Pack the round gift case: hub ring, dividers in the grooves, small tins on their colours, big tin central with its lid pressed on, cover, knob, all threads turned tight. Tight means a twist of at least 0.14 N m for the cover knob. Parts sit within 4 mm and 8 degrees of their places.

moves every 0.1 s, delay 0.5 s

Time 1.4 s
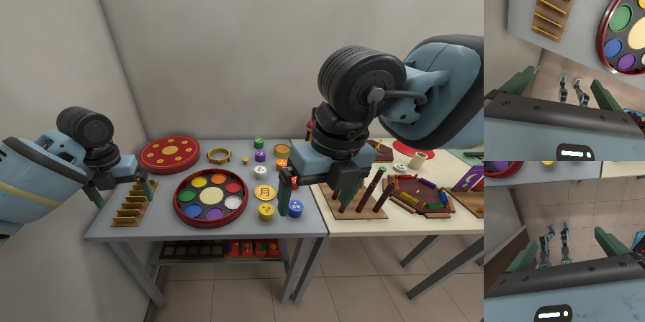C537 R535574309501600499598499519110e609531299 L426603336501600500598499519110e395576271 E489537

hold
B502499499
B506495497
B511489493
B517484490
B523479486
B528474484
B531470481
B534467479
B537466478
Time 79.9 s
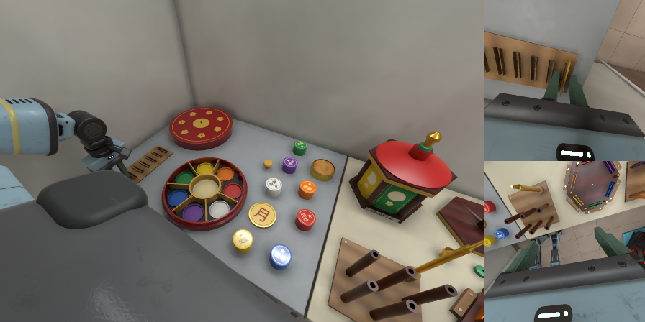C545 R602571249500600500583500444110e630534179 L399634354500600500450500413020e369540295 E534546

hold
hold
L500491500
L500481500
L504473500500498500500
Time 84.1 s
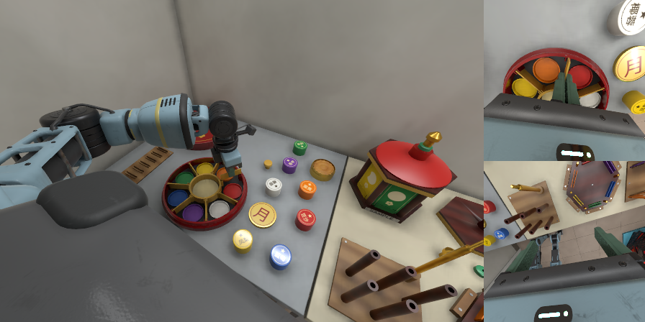C545 R602571249500600500583500444110e630534179 L492627353506600503536501407002e414567332 E534546

L500509500499500503500
L501509500
L501508500
L500506500
L500503500
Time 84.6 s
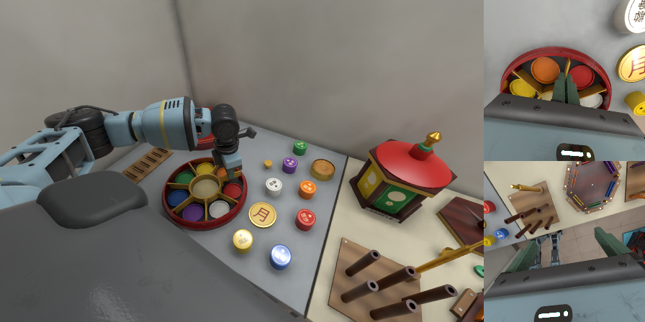C545 R602571249500600500583500444110e629534179 L492630353502600501536500407002e417569333 E534546

L500501500
hold
hold
L500500500500500500513
hold
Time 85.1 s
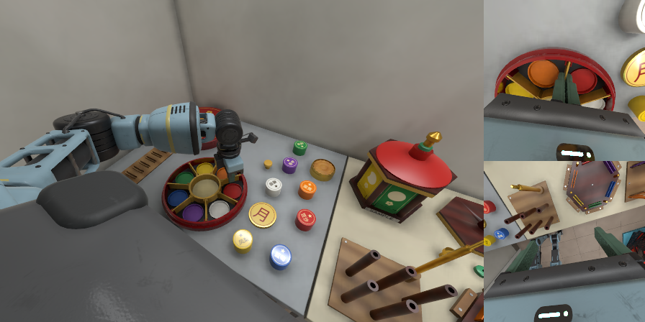C545 R602571249500600500583500444110e630534179 L492634353500600500536500407002e418570333 E534546

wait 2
L500496500
L500488500
L500478498500500500540
L501471493500500500540e498487503
L504474481500500500540e498488502
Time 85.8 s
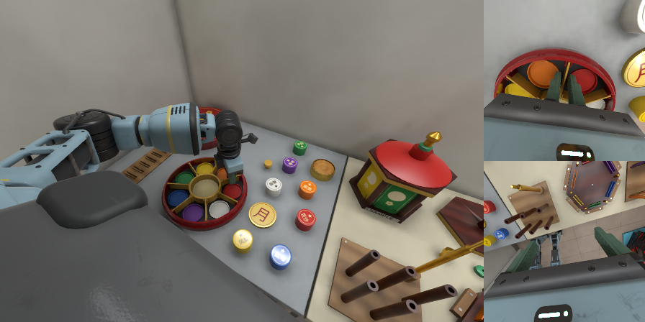C545 R602571249500600500583500444110e630534179 L492634353500600500536500407015e418570333 E534546

L507486467500500500540
L509495456500500500527
L509499451
L510500449
L510501449
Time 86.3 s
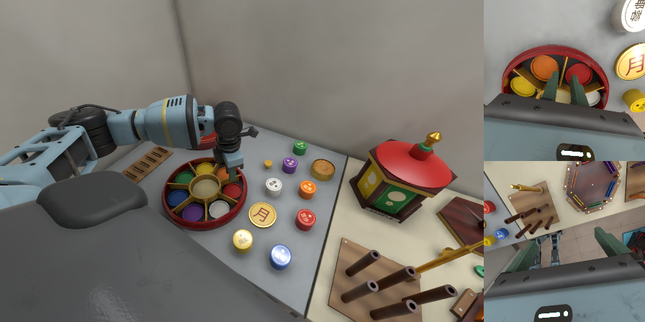C545 R602571249500600500583500444110e630534179 L493624351500600500536500407037e417565334 E534546

L510501449
L510500450
L509501455500500500500e524509503
L507501465
L505502477
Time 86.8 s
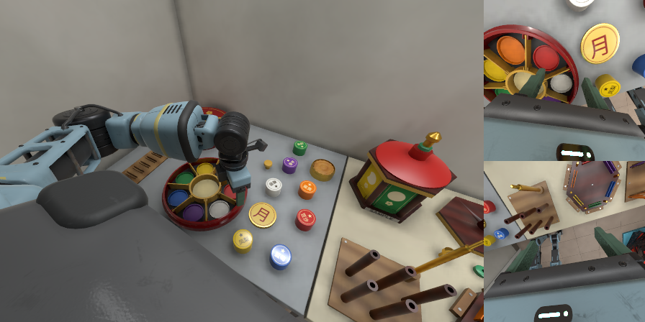C545 R602571249500600500583500444110e630534179 L497622329500600500536500407071e420568334 E534546

L503504490
L500506497
L500506499
L500504500
L500503500
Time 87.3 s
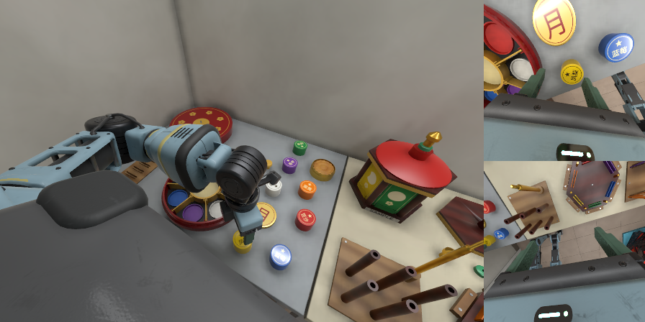C545 R602571249500600500583500444110e629534179 L502622302500600501536500407071e433574335 E534546

hold
hold
hold
L500503500
L500506500
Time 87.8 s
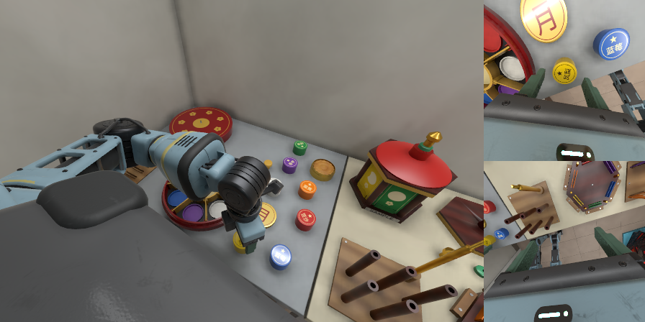C545 R602571249500600500583500444110e630534179 L502624301500600500536500407071e433575334 E534546

L500511499
L500513499
L500511500
L500507500
hold
L500501500
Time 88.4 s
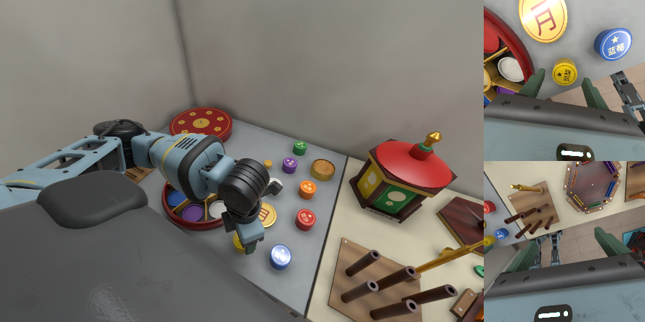C545 R602571249500600500583500444110e630534179 L502626301500600500536500407071e433576334 E534546

L500500500500500500467
hold
hold
hold
L500500500
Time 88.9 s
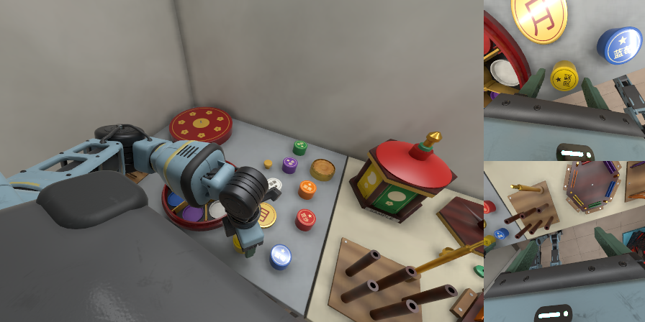C545 R602571249500600500583500444110e630534179 L502631301500600500536500407071e432578333 E534546

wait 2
L500491500
L500482500
L499473502
L497470506
L491477518
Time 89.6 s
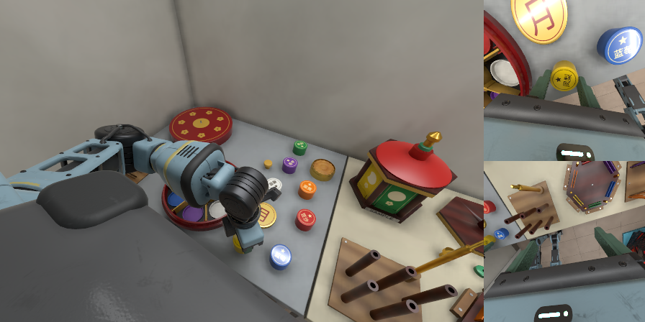C545 R602571249500600500583500444110e630534179 L502631301500600500536500407050e432578333 E534546

L484488531
L479496541
L476499545e461483494
L476500547
L476499548
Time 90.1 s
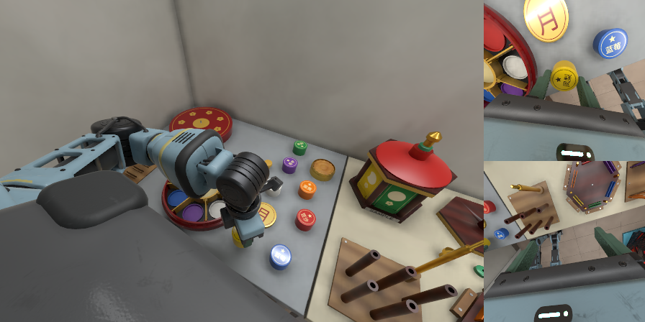C545 R602571249500600500583500444110e629534179 L501619303500600500536500407050e430572335 E534546

L476500547
L475500548
L475500548500500500500
L476499548
L476500547
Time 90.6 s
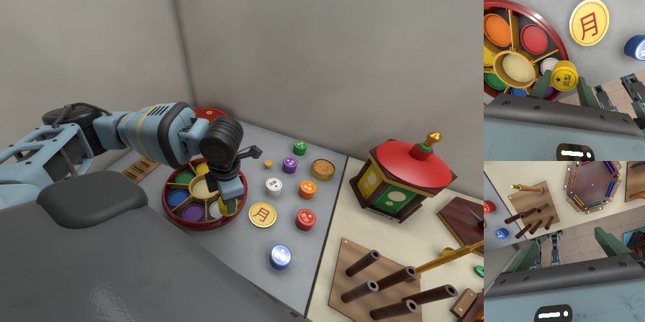C545 R602571249500600500583500444110e630534179 L491617323500600500536500407050e414565333 E534546

L477500545
L481501538e498495500
L486502529e501497501
L492507516e501500500
L497512506
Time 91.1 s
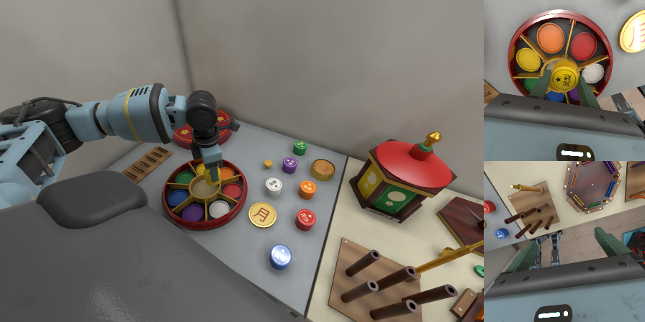C545 R602571249500600500583500444110e630534179 L476617352500600500536500407050e402561328 E534546

L499514501
L500513500
L501509500
L501505500
hold
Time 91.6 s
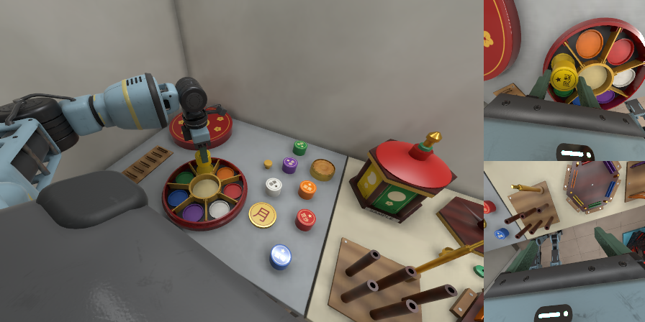C545 R602571249500600500583500444110e630534179 L468619367500600500536500407050e402560328 E534546

hold
hold
L499502499
L499506499
L499509499
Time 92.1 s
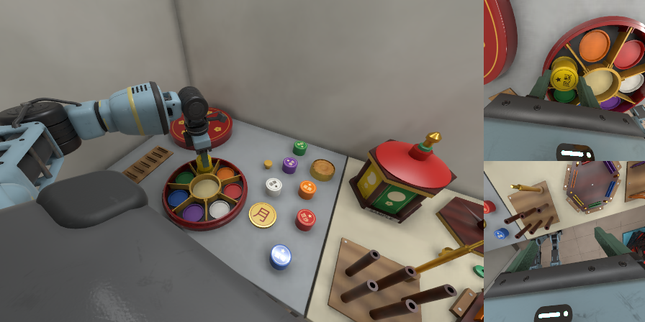C545 R602571249500600500583500444110e630534179 L468625368500600500536500407050e403562328 E534546

L500509500
L500507500
L500505500
hold
L500500500500500500514
L500500500
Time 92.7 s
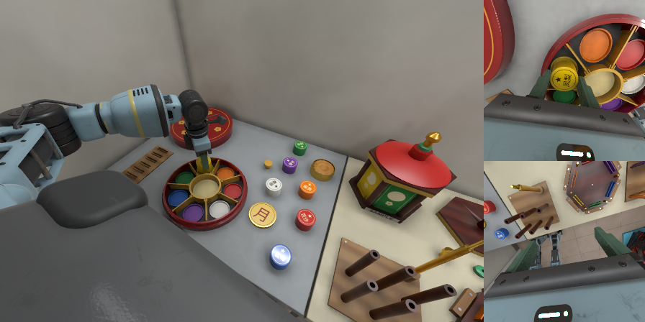C545 R602571249500600500583500444110e630534179 L468628367500600500536500407050e402563328 E534546

hold
hold
hold
hold
L500491500500500500508
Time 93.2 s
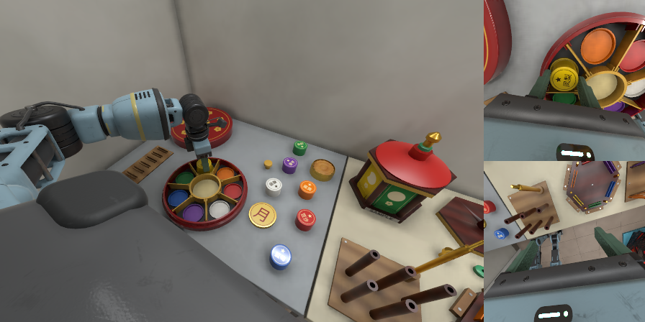C545 R602571249500600500583500444110e630534179 L468630367500600500536500407064e403563328 E534546

L501483498
L506480492
L513483484
L522490472
L529497462
L532500458e515504507
L534500457
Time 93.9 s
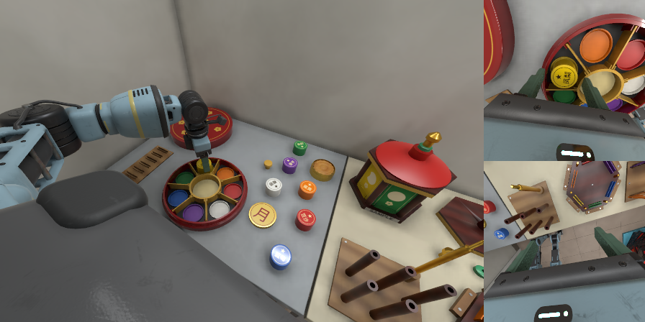C545 R602571249500600500583500444110e630534179 L468626367500600500536500407072e402562328 E534546

L533500457
L533501457
L533501458
L533500458e534510509
L533500457e538509508
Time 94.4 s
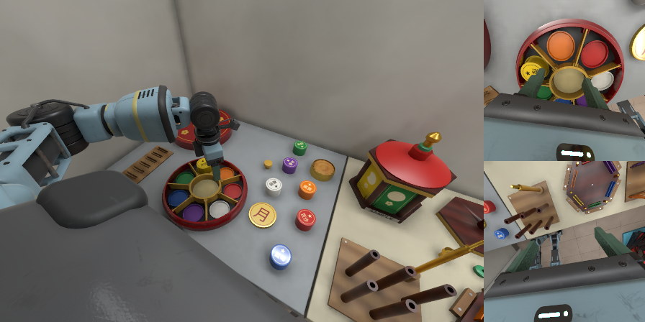C545 R602571249500600500583500444110e630534179 L482622349500600501536501407072e409564331 E534546

L533500457
L533500457
L533501457
L533500458
L532500459
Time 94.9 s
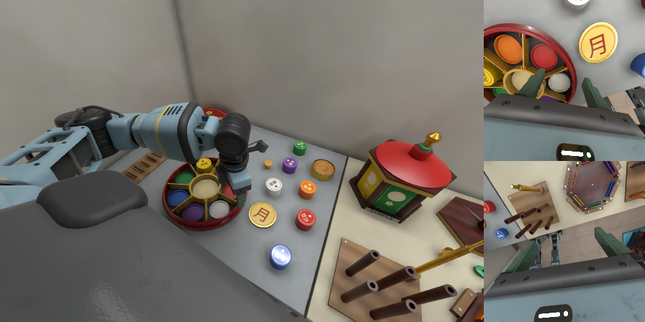C545 R602571249500600500583500444110e630534179 L498621328500600500536500407072e422568334 E534546

L528501464
L522501473
L512503485
L505505493e507500498
L501506498
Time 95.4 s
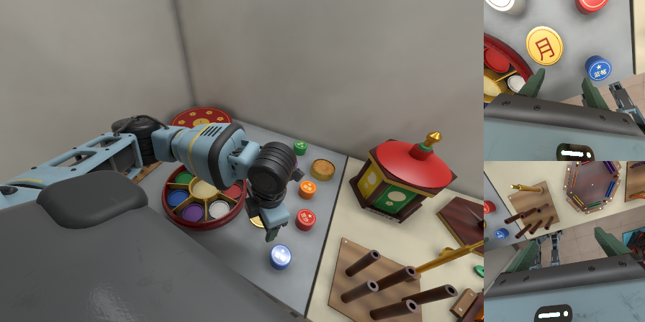C545 R602571249500600500583500444110e629534179 L518621302500600500536500407072e451576334 E534546

L500505500
L499504501
L500502501501500500500
hold
hold
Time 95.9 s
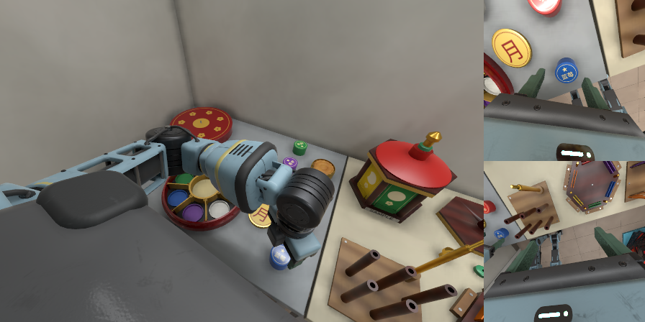C545 R602571249500600500583500444110e629534179 L526623292500600500536500407072e461578332 E534546

L500500500
hold
hold
L500503498
L499506497
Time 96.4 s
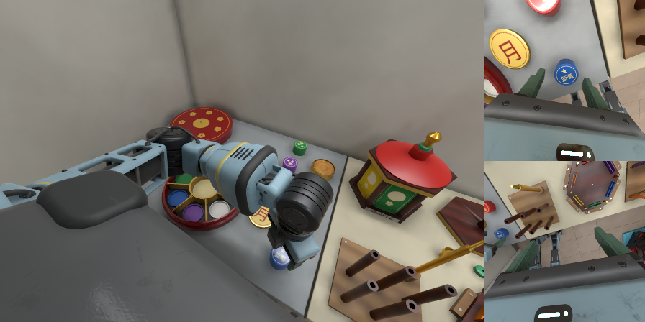C545 R602571249500600500583500444110e630534179 L526624292500600500536500407072e461579332 E534546

L499510496
L499513497
L500513498
L500509500
L500504500
hold
L500500500
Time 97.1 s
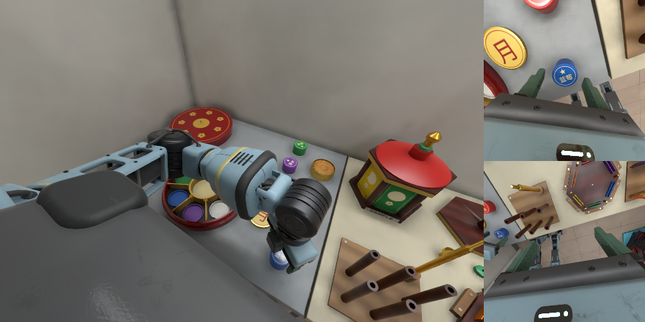C545 R602571249500600500583500444110e630534179 L526628291500600500536500407072e460581331 E534546

L500500500500500500467
hold
hold
hold
hold
hold
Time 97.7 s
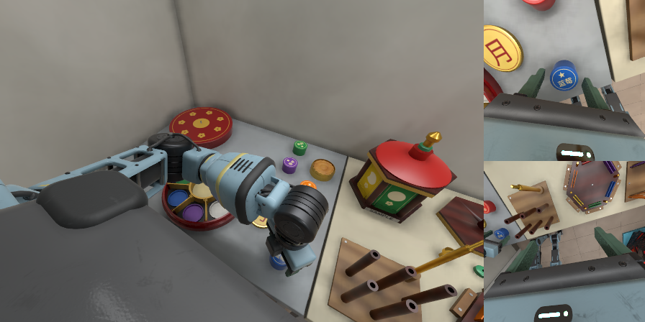C545 R602571249500600500583500444110e630534179 L526631291500600500536500407072e460582330 E534546

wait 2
L500491500
L500481500
L498472502e502482507
L494469504e499471512
L482477511e483475513
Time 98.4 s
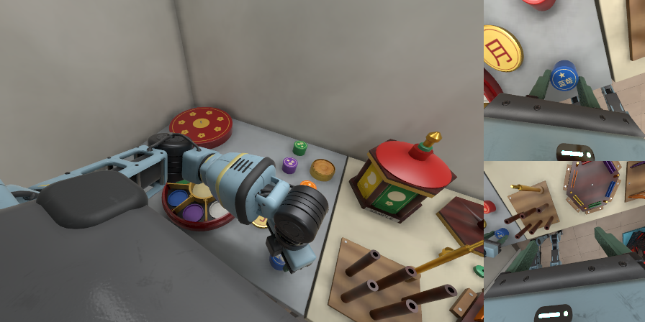C545 R602571249500600500583500444110e630534179 L526631291500600500536500407050e460582330 E534546

L470490518e464487511
L460497524499500500500e449492508
L455499527
L453500528
L453500528
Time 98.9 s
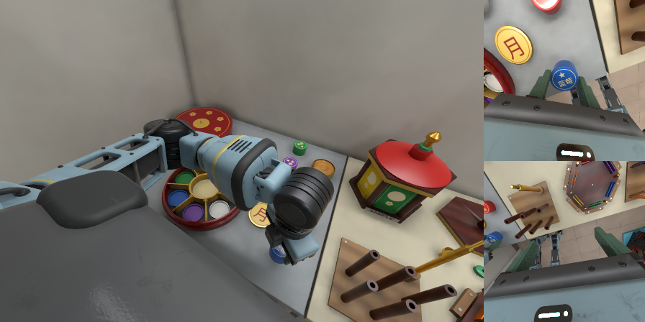C545 R602571249500600500583500444110e629534179 L522618293500600501536501407050e458572335 E534546

L454500527
L454500528
L454500528
L454500528
L454500528
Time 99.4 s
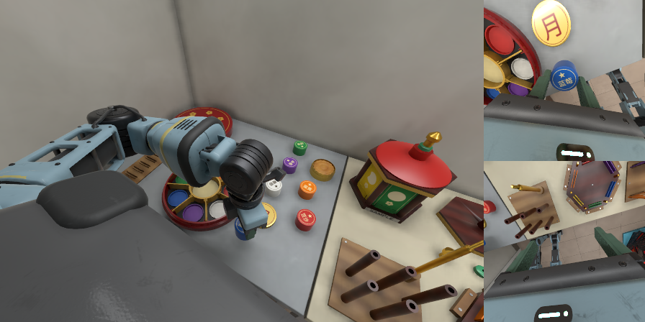C545 R602571249500600500583500444110e630534179 L501618305501600500536500407050e433569336 E534546

L453500528
L454500527
L456500527
L462501524
L471503518
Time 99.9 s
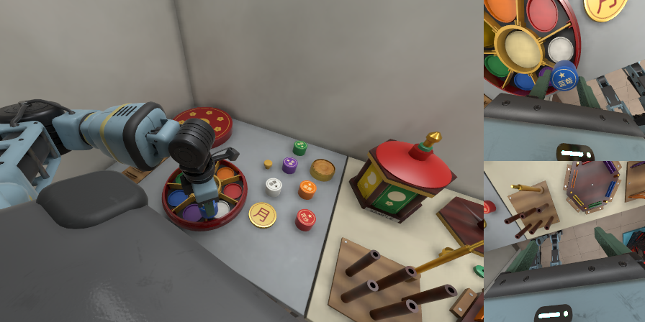C545 R602571249500600500583500444110e630534179 L473618322500600500536500407050e396559325 E534546

L483508510
L493512504
L498514501
L500513500
L501509500499500500500
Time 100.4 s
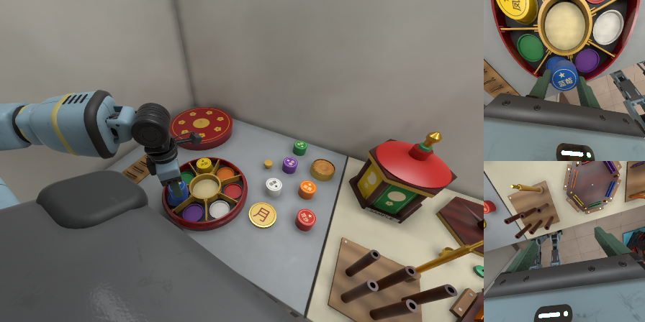C545 R602571249500600500583500444110e630534179 L452618335500600501536500407050e380550311 E534546

L501505500
hold
L500501500
hold
hold
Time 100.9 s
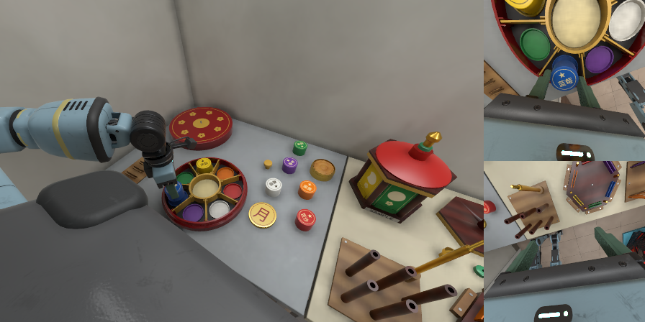C545 R602571249500600500583500444110e630534179 L450625337500600500536500407050e380551311 E534546

L500502500
L500505499
L500508499
L500509500
L500507500
L500504500
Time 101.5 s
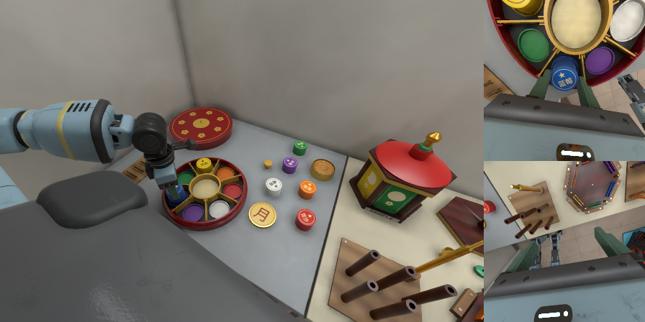C545 R602571249500600500583500444110e630534179 L450626337500600500536500407050e380551311 E534546

L500502500
L500501500500500500514
hold
hold
hold
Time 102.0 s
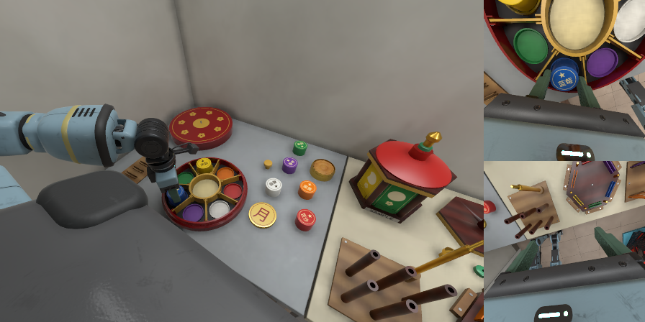C545 R602571249500600500583500444110e630534179 L450629336500600500536500407050e381552312 E534546

hold
hold
L500491500500500500508
L502482500
L510480498
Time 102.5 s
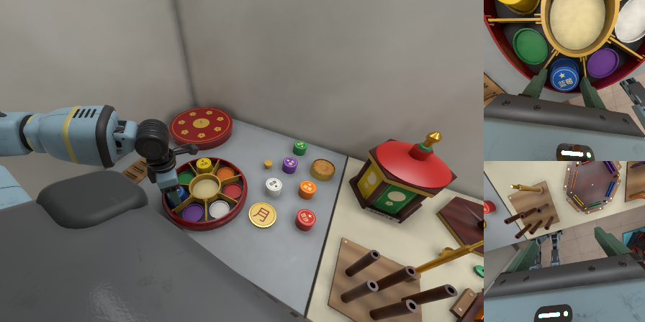C545 R602571249500600500583500444110e630534179 L450630336500600500536500407064e381552312 E534546

L522483495
L537490492
L549497490e536519531
L554500489e544520533
L555499489e550519531
L555500488
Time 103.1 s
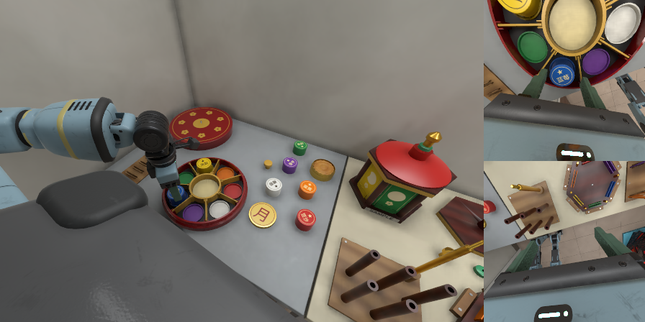C545 R602571249500600500583500444110e630534179 L455622335500600500536500407071e382553314 E534546

L555500488
L554500489501500500500
L554500489
L555500488
L555499488e557506506
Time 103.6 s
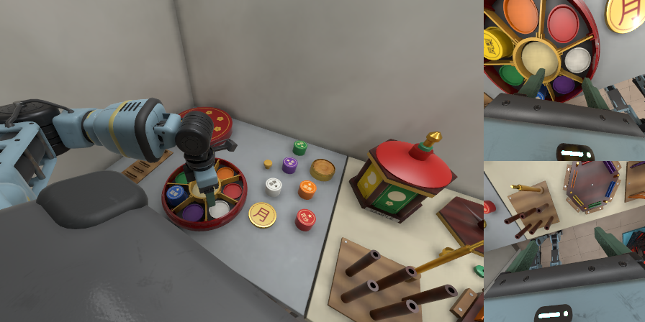C545 R602571249500600500583500444110e630534179 L483621329500600500536500407072e406563330 E534546

L555500488e556503502
L554500488e555503498
L554500488e554503494
L553500489e553501491
L547499490
